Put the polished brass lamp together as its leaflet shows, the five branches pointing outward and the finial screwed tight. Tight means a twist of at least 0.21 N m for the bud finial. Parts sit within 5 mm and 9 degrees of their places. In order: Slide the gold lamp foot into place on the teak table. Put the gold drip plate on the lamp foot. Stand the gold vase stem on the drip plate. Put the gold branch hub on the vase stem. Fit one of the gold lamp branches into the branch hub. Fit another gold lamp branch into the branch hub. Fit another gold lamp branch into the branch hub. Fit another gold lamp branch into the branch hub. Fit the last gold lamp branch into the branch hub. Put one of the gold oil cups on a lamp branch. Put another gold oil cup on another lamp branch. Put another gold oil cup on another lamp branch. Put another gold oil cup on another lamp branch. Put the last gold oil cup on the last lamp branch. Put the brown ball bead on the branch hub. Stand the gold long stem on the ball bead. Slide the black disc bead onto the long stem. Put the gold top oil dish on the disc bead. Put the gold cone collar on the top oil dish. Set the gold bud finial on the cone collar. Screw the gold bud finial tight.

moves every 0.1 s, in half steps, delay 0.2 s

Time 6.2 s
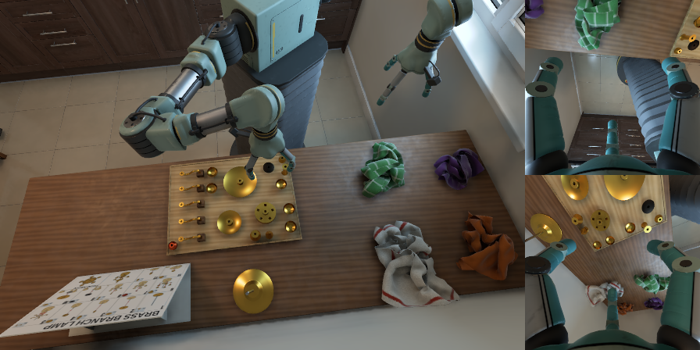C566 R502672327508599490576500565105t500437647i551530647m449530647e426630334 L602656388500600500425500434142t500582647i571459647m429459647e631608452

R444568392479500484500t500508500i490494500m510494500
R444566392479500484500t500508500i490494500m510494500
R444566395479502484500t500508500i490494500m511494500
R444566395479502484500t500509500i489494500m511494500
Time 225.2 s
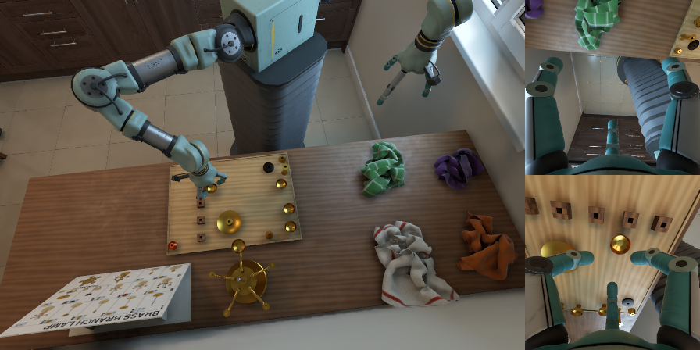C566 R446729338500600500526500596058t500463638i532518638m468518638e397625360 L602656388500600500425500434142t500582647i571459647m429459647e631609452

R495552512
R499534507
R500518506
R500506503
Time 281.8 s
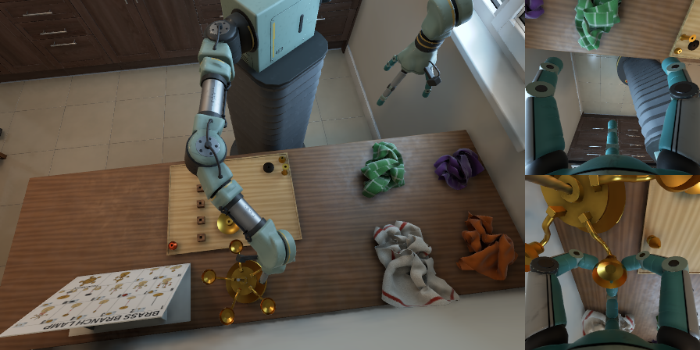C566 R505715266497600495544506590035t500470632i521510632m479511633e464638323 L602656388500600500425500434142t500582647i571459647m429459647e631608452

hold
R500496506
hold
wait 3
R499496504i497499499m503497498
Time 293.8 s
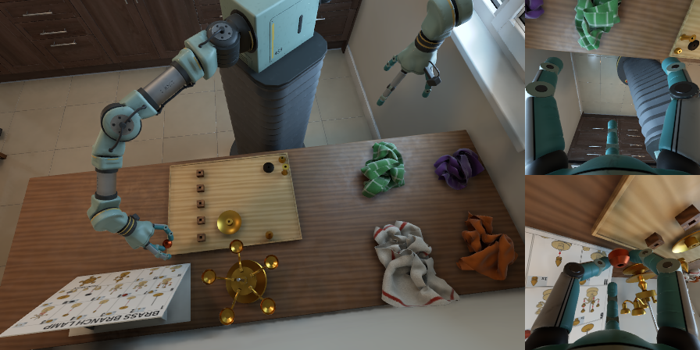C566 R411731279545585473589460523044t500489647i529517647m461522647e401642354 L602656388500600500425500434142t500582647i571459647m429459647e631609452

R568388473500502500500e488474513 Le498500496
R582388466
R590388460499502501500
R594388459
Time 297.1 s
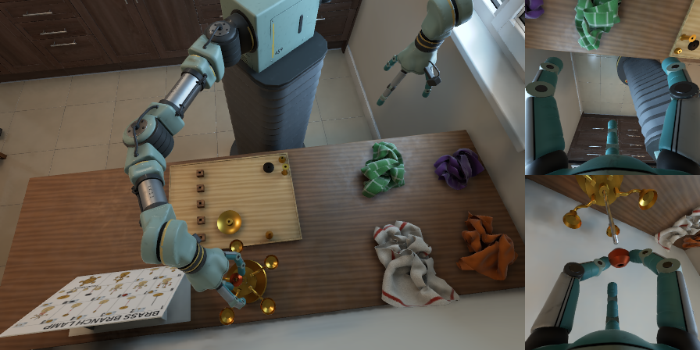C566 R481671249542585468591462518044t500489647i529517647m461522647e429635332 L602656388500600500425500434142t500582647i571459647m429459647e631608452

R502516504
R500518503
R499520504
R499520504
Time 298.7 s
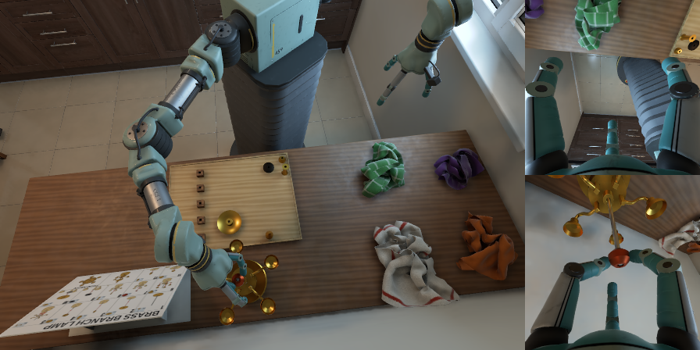C566 R481680249541585466591463518044t500489647i529517647m461522647e428639333 L602656388500600500425500434142t500582647i571459647m429459647e631608452

R499570504
R499590504
R500600503
R499600504
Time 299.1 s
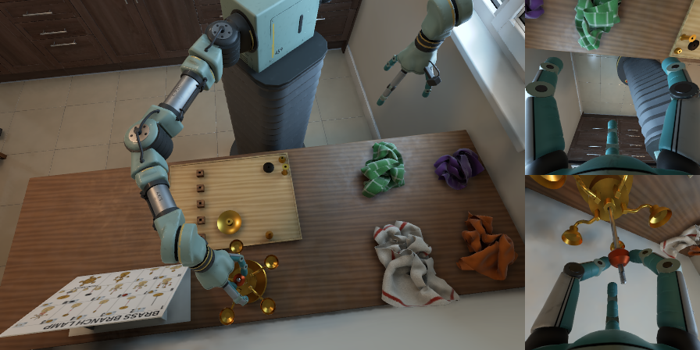C566 R481690249541585466591463518044t500489647i529518647m461522647e427642334 L602656388500600500425500434142t500582647i571459647m429459647e631608452

R499590504
R499570504
R499552504
R500534506
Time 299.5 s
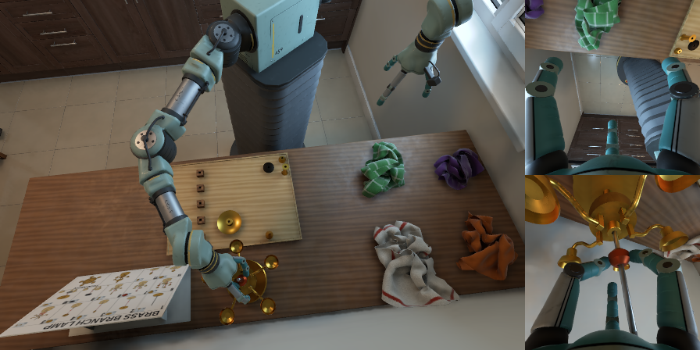C566 R481706249541585466591463518044t500489647i529518647m461522647e428648334 L602656388500600500425500434142t500582647i571459647m429459647e631608452

R500522506
hold
R499502504
hold
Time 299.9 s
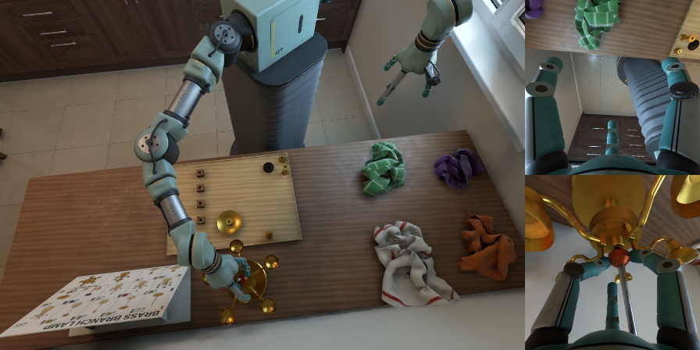C566 R481711249541585466591463518044t500489647i529517647m461522647e429650334 L602656388500600500425500434142t500582647i571459647m429459647e631608452

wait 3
R499496504
hold
hold
R499496504t500493500i511507501
Rt500490500i512507501
Rt500491499i513507501
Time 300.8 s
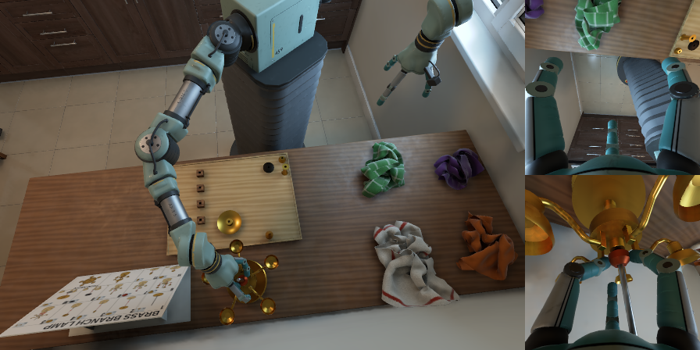C566 R481712249541585466591463518044t500489647i529518647m461522647e429650334 L602656388500600500425500434142t500582647i571459647m429459647e631608452

Rt500498500i511506499
Rt500503500i505502499
Rt500504501i501500499
Rt500503500i498498499
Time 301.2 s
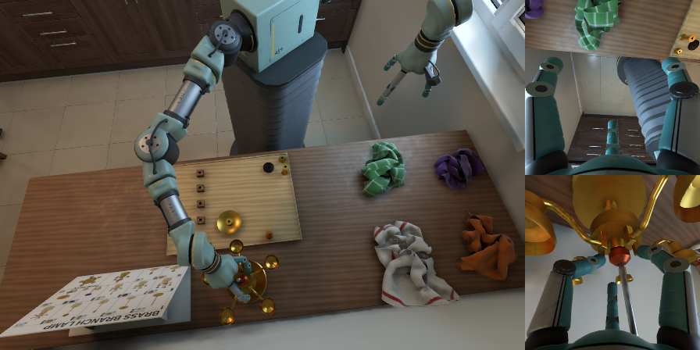C566 R481712249541585466591463518061t500481646i543526648m461522647e429650334 L602656388500600500425500434142t500582647i571459647m429459647e631608452

hold
Rt500501500
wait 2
R493488505
R486476506
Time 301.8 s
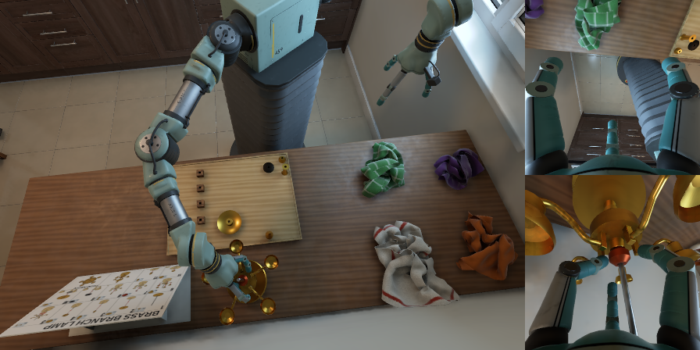C566 R481712249541585466591463518057t500485647i542524646m461522647e429650334 L602656388500600500425500434142t500582647i571459647m429459647e631608452

R477460514
R467446527
R450440544
R435440563
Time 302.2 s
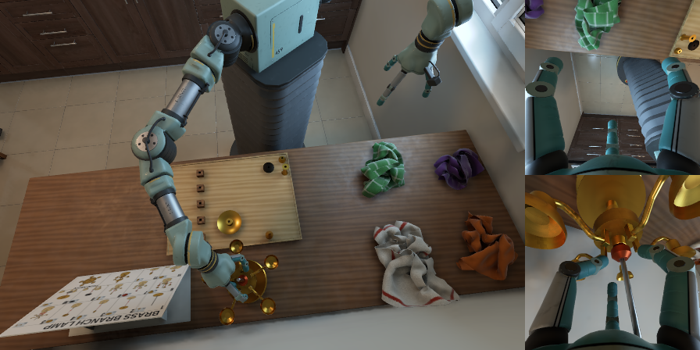C566 R478707251541585466591463518057t500485647i542524646m461522647e425648335 L602656388500600500425500434142t500582647i571459647m429459647e631608452

R435450587501496501500
R450462606501490501500
R493484615502482504500
R537504617502476504500
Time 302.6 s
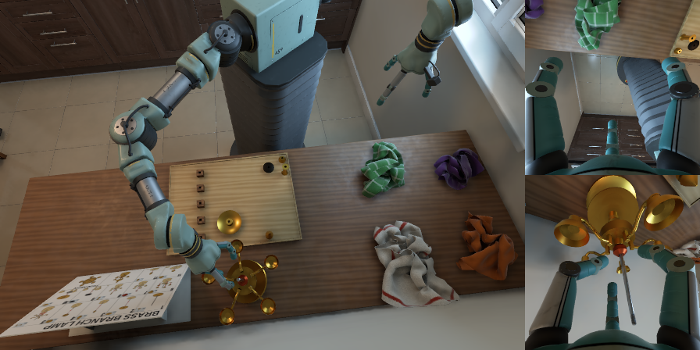C566 R468699262541585467591463520057t500485647i542524646m461522647e411641344 L602656388500600500425500434142t500582647i571459647m429459647e631608452

R571520613502472504500
R583526611503472503500
R588528609501470501500
R586526610501470501500
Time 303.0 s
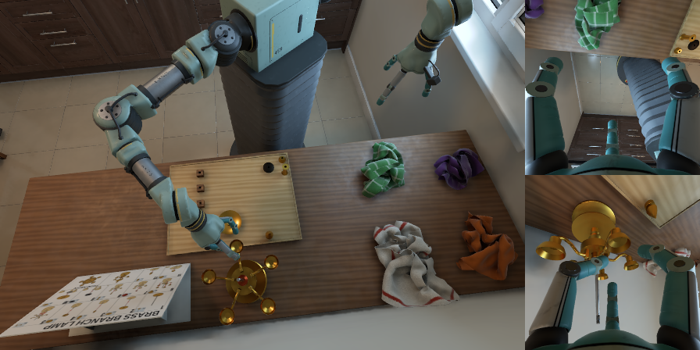C566 R476701280543586473588466532057t500485647i542524646m461522647e405638349 L603656388500600500425500434142t500582647i571459647m429459647e631608452

R588526612501470501500
R588526612501470501500
R589528610501470499500
R589528607501470499500
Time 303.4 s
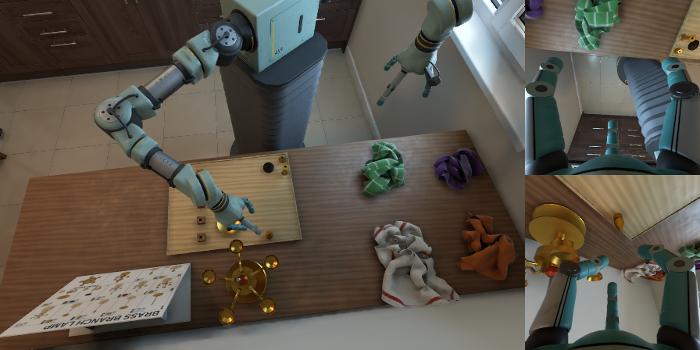C566 R490706298546587481582466546057t500485647i542524646m461522647e406639349 L602656388500600500425500434142t500582647i571459647m429459647e631608452

R589528607501472499500
R588528609501472499500e542530465
R588528609500472497500
R585526606498472496500
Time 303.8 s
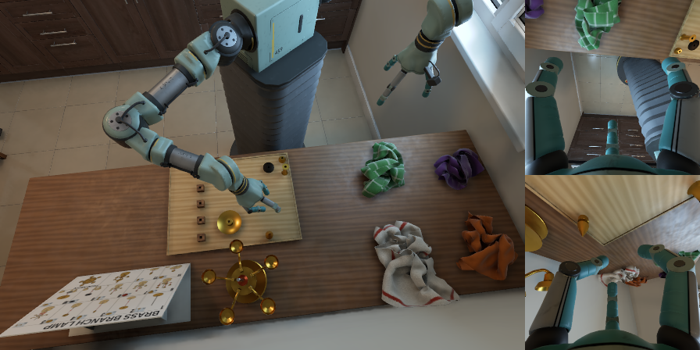C566 R505711315549586489574465558057t500485647i542524646m461522647e411644345 L602656388500600500425500434142t500582647i571459647m429459647e631608452

R578524598498474496500
R569520587500476497500
R556516572500480497500
R544512556500484497500
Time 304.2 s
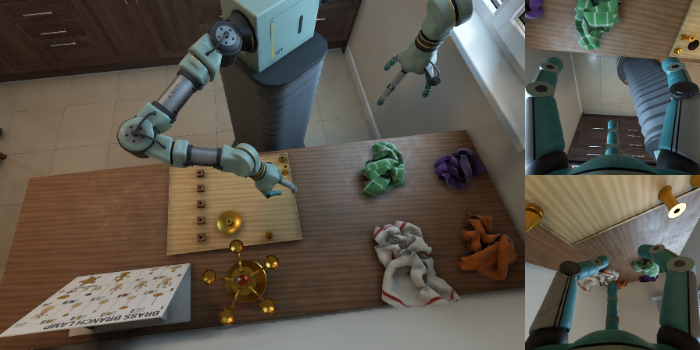C566 R518716331552585496564464568057t500485647i542524646m461522647e419649339 L602656388500600500425500434142t500582647i571459647m429459647e631608452

R527506538
R514502521
hold
hold
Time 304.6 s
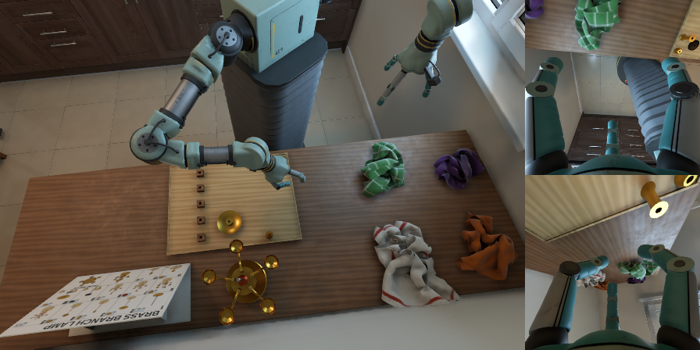C566 R523718338553585500558464573057t500485647i542524646m461522647e423653337 L602656388500600500425500434142t500582647i571459647m429459647e631608452

hold
hold
hold
R501498501
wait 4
R500488503e506490497 L500488503e500492497
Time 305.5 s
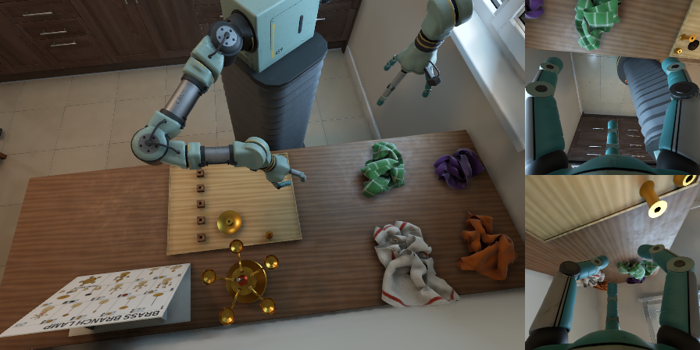C566 R524718338553585500558464573057t500485647i542524646m461522647e424653337 L602656388500600500425500434142t500582647i571459647m429459647e631608452

R500472503e506476497 L500472503e500476497
R500456503e506460497 L500458503e500462497
R500454503e506456497 L499454504e500458497
R500466503e506468497 L499466504e500468497
hold
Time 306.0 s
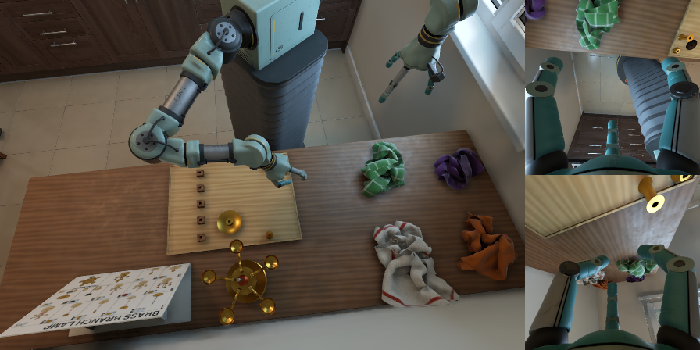C566 R524712338553585500558464573057t500485647i542524646m461522647e424647337 L602651388500600500425500434142t500582647i571459647m429459647e630603452

hold
hold
hold
hold
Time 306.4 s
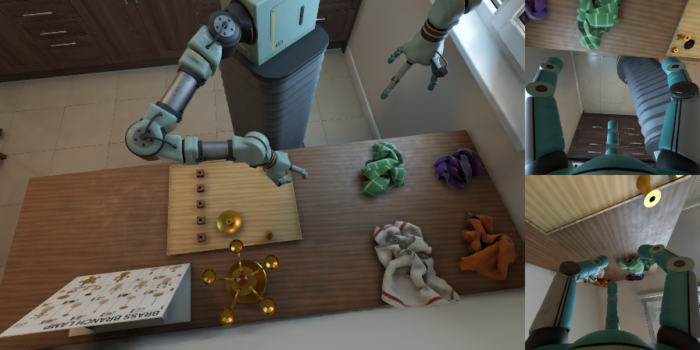C566 R524711338553585500558464573057t500485647i542524646m461522647e424645337 L602649388500600500425500434142t500582647i571459647m429459647e631601452

hold
B498498503
B492493514
R499496504 B483485529
B475477544
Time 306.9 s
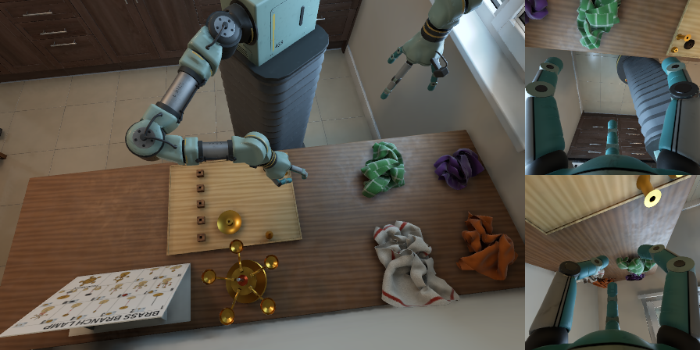C566 R524711338553585500558464573057t500485647i542524646m461522647e424645336 L603649389500600500425500433142t500582647i571459647m429459647e629601454

B468469556
B462464566
B459460572
L497498497 B458458575
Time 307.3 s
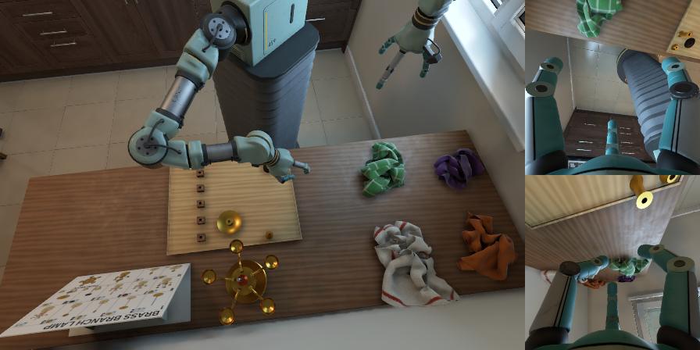C566 R525710344552585507547464580057t500485647i542524646m461522647e426645326 L596649405500600500435500424142t500582647i571459647m429459647e611601475

B458459575
B461462570
B466466562
B471472551
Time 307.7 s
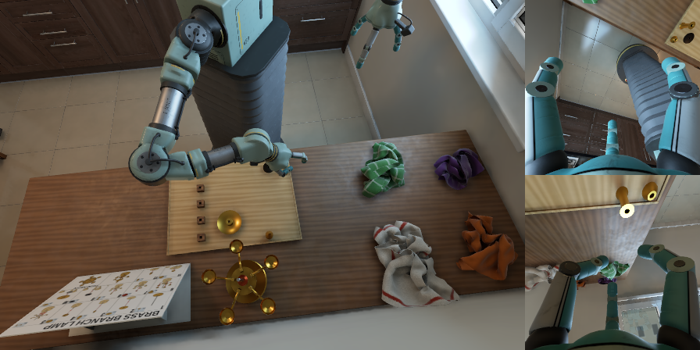C566 R524710351550585519529464589057t500485647i542524646m461522647e432645314 L580649426500600500453500412142t500582647i571459647m429459647e581601498

B478480538
B487489522
hold
hold
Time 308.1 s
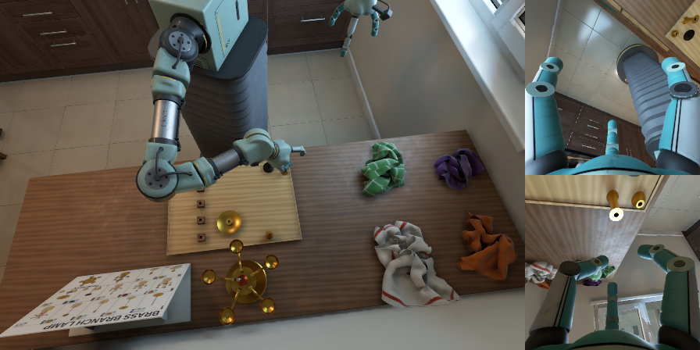C566 R523711356547585525517464592057t500485647i542524646m461522647e437646307 L568649437500600500466500406142t500582647i571459647m429459647e563601508

hold
hold
hold
hold
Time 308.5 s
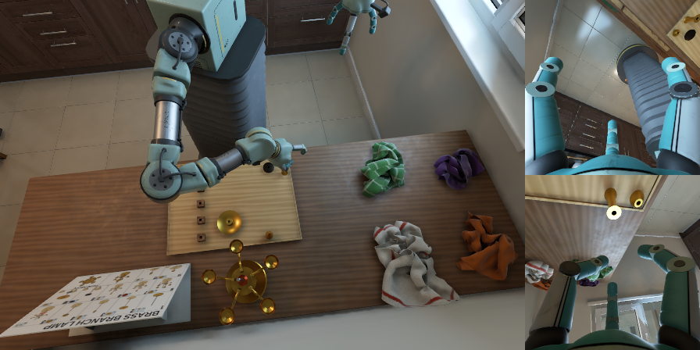C566 R525711357546585525516464592057t500485647i542524646m461522647e437645307 L570650439499600500466500406142t500582647i571459647m429459647e563601508

hold
hold
hold
R502508504 L502500504
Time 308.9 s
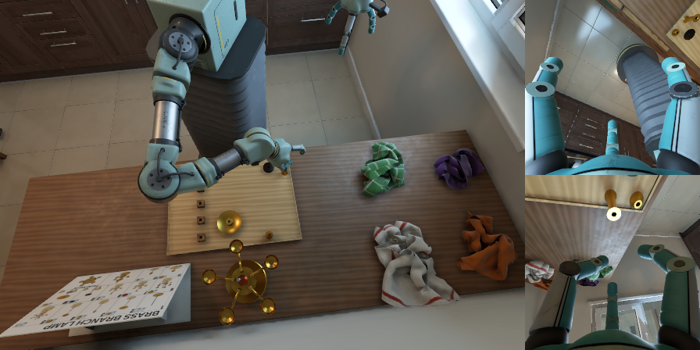C566 R523710356547585525516464592057t500485647i542524646m461522647e436645307 L568649438500600500466500406142t500582647i571459647m429459647e562601507

R499518504
R497534503
R497548503
R499562504
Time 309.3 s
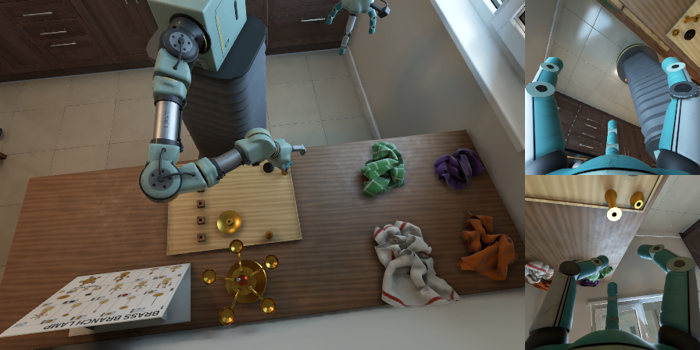C566 R524712357546585525516464592057t500485647i542524646m461522647e437646307 L569649438500600500466500406142t500582647i571459647m429459647e562601508

R500570506
R500568506
R500560506
R497546503
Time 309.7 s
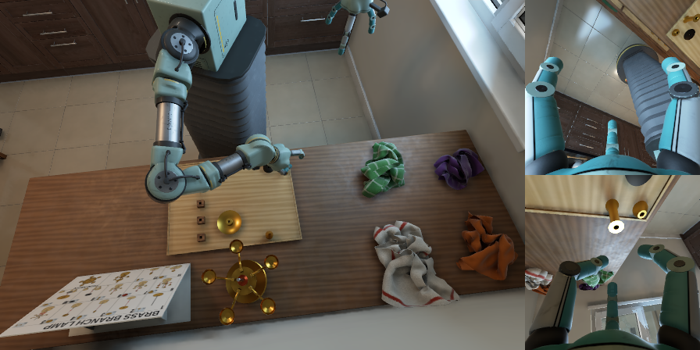C566 R524723357546585526516464592057t500485647i542524646m461522647e438652309 L568649438500600500466500406142t500582647i571459647m429459647e562601507

R499532501
R497518503
hold
hold
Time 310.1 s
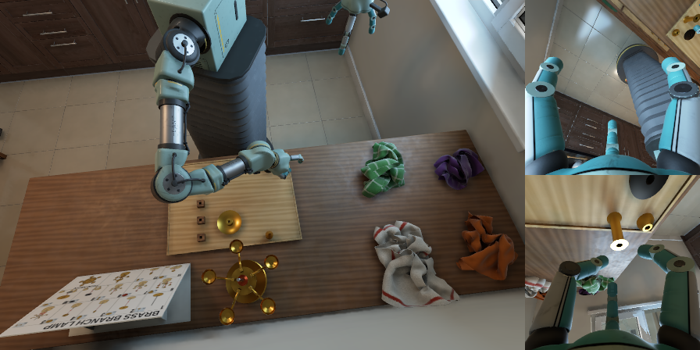C566 R524730357546585526516464592057t500485647i542524646m461522647e439655309 L568649438500600500466500406142t500582647i571459647m429459647e562601507

hold
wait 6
R496506502
R496518502
R496530502
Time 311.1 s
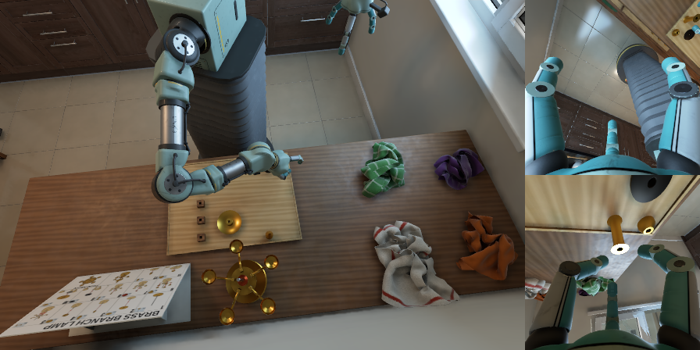C566 R524731357547585525516464592057t500485647i542524646m461522647e439655309 L568649438500600500466500406142t500582647i571459647m429459647e562601507

R497534503e513514504
R496530507
R495524509
R494514513
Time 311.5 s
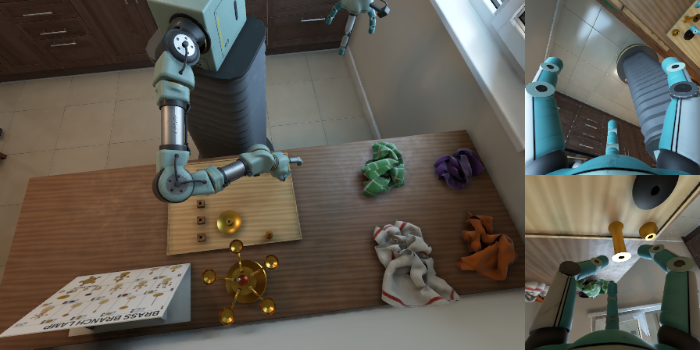C566 R523736357546585525516464592057t500485647i542524646m461522647e440658310 L568649438500600500466500406142t500582647i571459647m429459647e562601507

R491506513
hold
R496498507
hold
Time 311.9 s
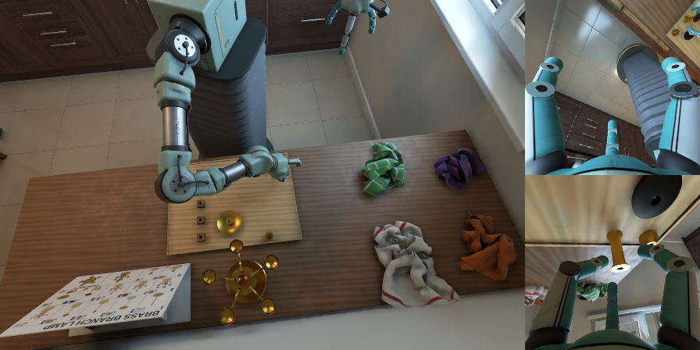C566 R523739358547585525516464592057t500485647i542524646m461522647e440659310 L568649438500600500466500406142t500582647i571459647m429459647e562601507

hold
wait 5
Rt500507500i490494501
Ri492495502
Rt500506500i492495502
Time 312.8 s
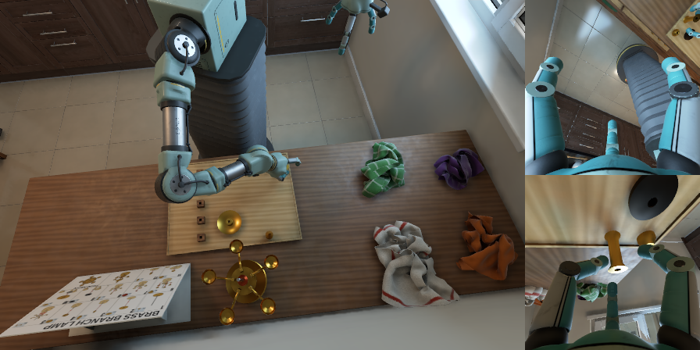C566 R522739359547585525516464592056t500485647i542524646m461522647e440659311 L568649438500600500466500406142t500582647i571459647m429459647e562601507

Rt500503500i491495501
Ri490494500
Ri489494499
Ri489494498
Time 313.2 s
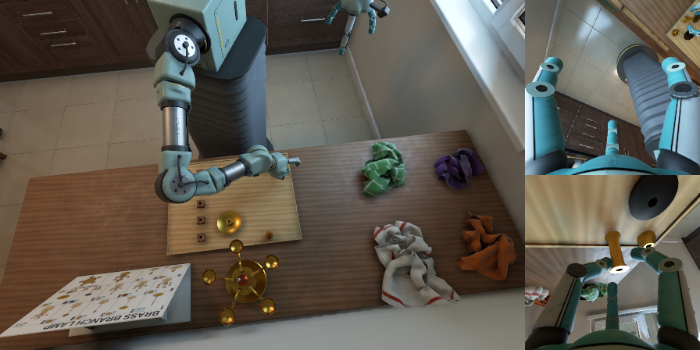C566 R522739359547585525516464592043t500492647i531517648m461522647e440659311 L568649438500600500466500406142t500582647i571459647m429459647e562601507

hold
Ri494497499
Rt500501499i492496498
Rt500501498i490494497
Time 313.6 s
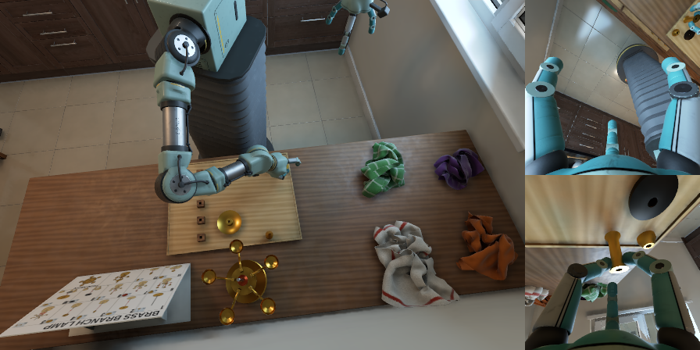C566 R522739359547585525516464592036t500491647i521512648m461522647e440659311 L568649438500600500466500406142t500582647i571459647m429459647e562601507

Rt500502497i489493495
Rt500504496i489492494
Rt500507497
R497490503t500509497i492491495
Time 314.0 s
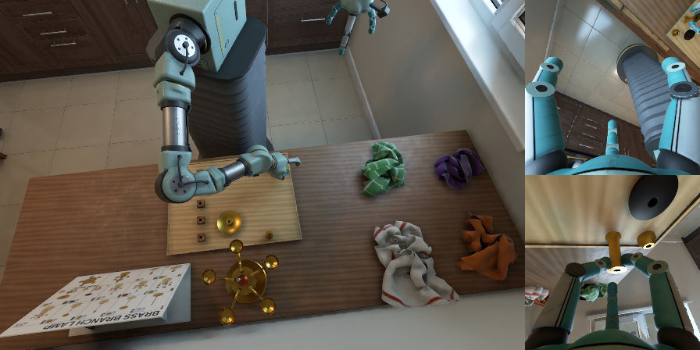C566 R522739359546585525516464592035t500489646i518511647m461522647e440659311 L568649438500600500466500406142t500582647i571459647m429459647e562601507

R497480503
R497466503
R499456501
R499448504
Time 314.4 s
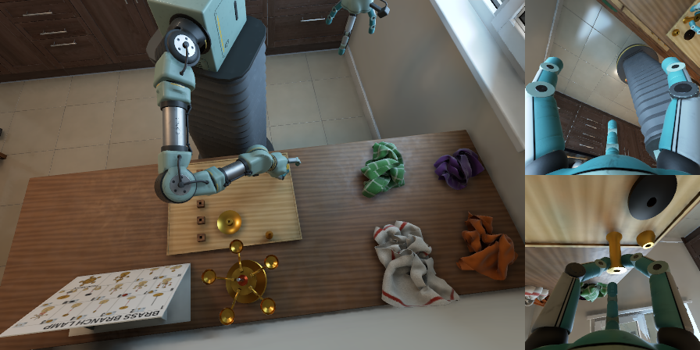C566 R522738359546585525516464592035t500491647i518512647m461522647e440658310 L568649438500600500466500406142t500582647i571459647m429459647e562601507

R499446504
R500452503
hold
hold
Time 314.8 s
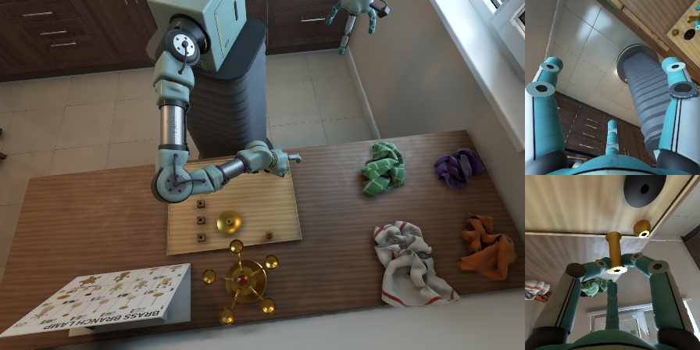C566 R522730359547585525516464592035t500491647i518511647m461522647e439655309 L568649438500600500466500406142t500582647i571459647m429459647e562601507

hold
hold
R497484503
R497468503
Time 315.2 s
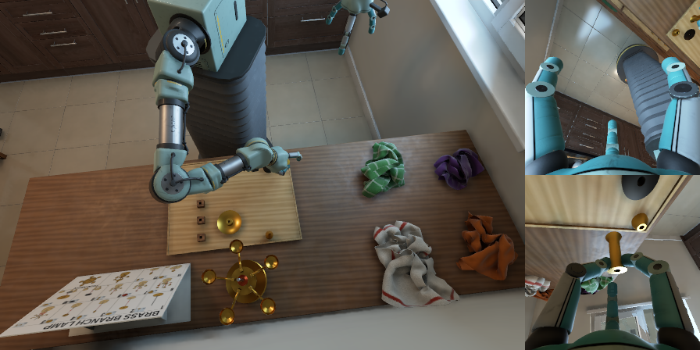C566 R522728359546585525516464592035t500491647i518511647m461522647e438654309 L568649438500600500466500406142t500582647i571459647m429459647e562601507

R496446496
R492430488
R486416465500504500500
R477410444500506500500
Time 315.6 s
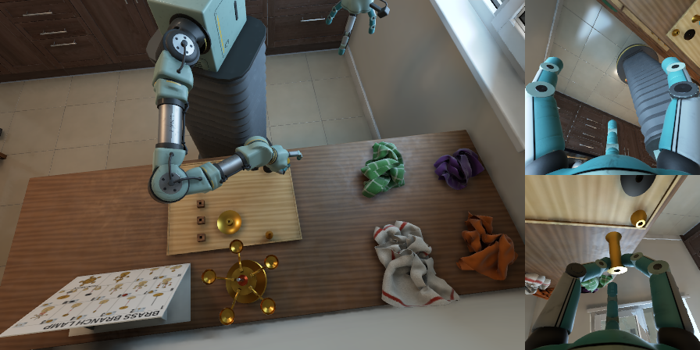C566 R522723358547585525516464592035t500491647i518511647m461522647e437651308 L568649438500600500466500406142t500582647i571459647m429459647e562601507

R469410421500508500500
R463414404499510501500
R459416393499512501500
R458418389499512501500
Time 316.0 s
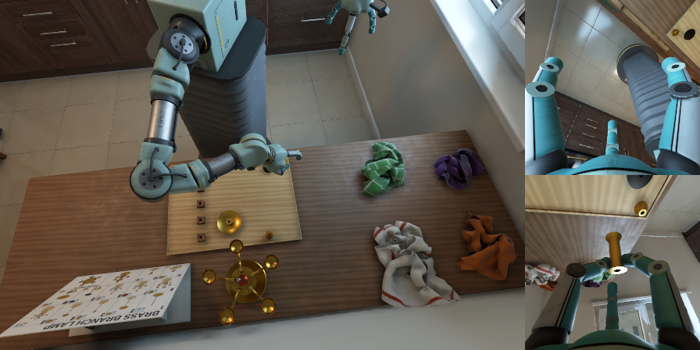C566 R519709348547585524519464591035t500491647i518511647m461522647e426640307 L568649438500600500466500406142t500582647i571459647m429459647e562601507

R459418390500512500500
R459418390500512500500
R459418390500512500500
R458418389500512500500
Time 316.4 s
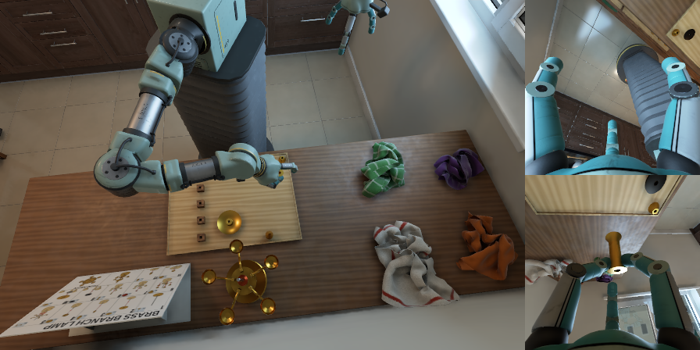C566 R512697330548585520526464590035t500491647i518511647m461522647e414631310 L568649438500600500466500406142t500582647i571459647m429459647e562601508

R456418390500512500500
R456418390500512500500
R456418390500512500500
R458418389500512500500e490498502
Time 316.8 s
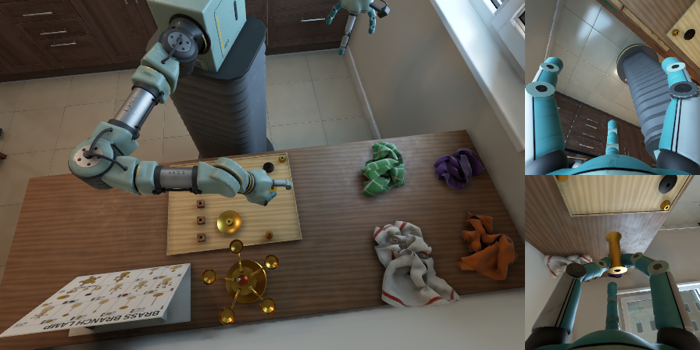C566 R506684311549585517532464588035t500491647i519511647m461522647e406626312 L568649438500600500466500406142t500582647i571459647m429459647e562601508

R459418390500512500500
R459418390500512500500
R458420392500512500500
R456426390499512499500
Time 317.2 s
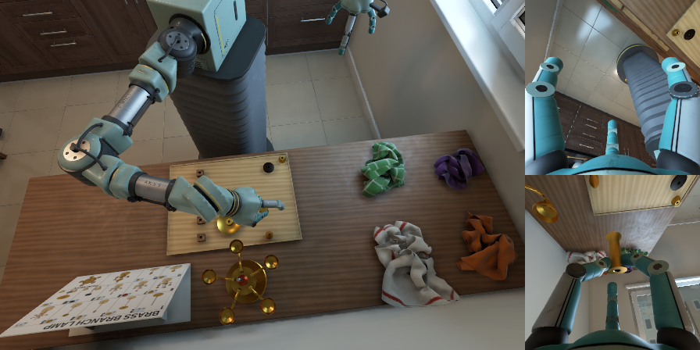C566 R499671293550585514538464585035t500491647i519511647m461522647e405626313 L568649438500600500466500406142t500582647i571459647m429459647e562601508

R456440390499512499500
R458456392499512499500
R459474396500510500500
R461490400500510500500
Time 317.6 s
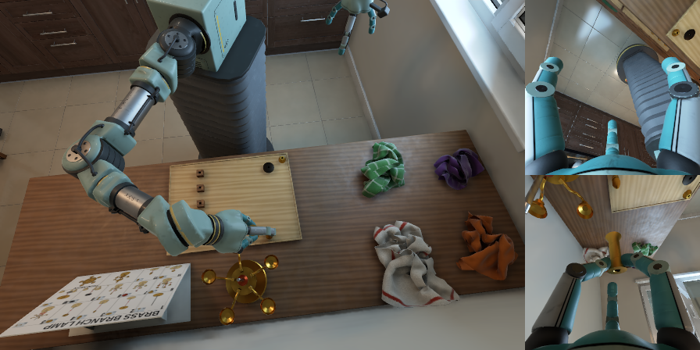C566 R493660274552585510543464583035t500491647i519511647m461522647e409626311 L568649438500600500466500406142t500582647i571459647m429459647e562601508

R464500411500508500500
R468506425500508500500
R475506445
R483504463
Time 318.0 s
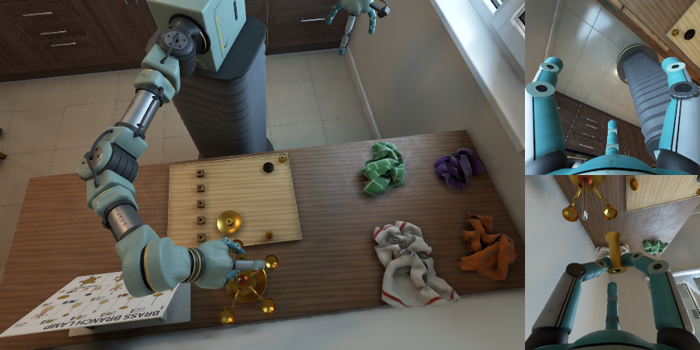C566 R487659258553585508547463580035t500491647i519511647m461522647e418629309 L568649438500600500466500406142t500582647i571459647m429459647e562601508

R488502481
R494500495497502500500
R497498500
hold
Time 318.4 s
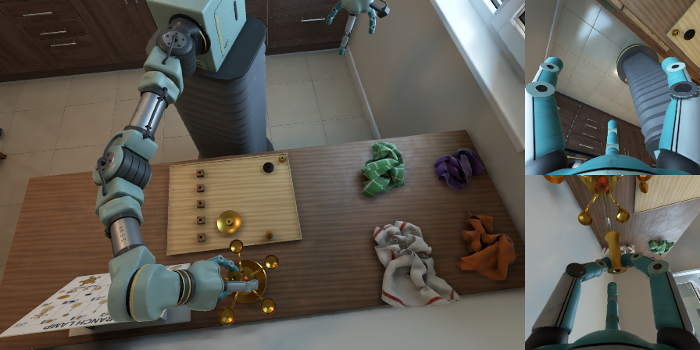C566 R484660251553585507548463580035t500491647i519511647m461522647e422629308 L568649438500600500466500406142t500582647i571459647m429459647e562601508

hold
hold
hold
R497496506
